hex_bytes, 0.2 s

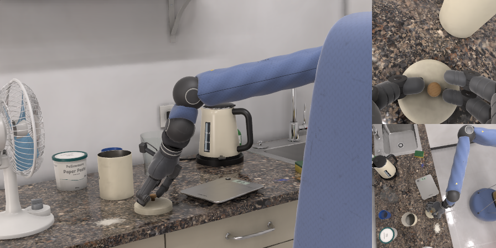R -123 501 1604, -37 83 42, 49 -21 85, 26, tips 0 -25 159, 15 23 160, -15 24 160. Camera 538, -1 18 98, 100 4 0

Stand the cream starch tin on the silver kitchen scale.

84981C79680780A828CA08007C57FF80084480080083F7FF
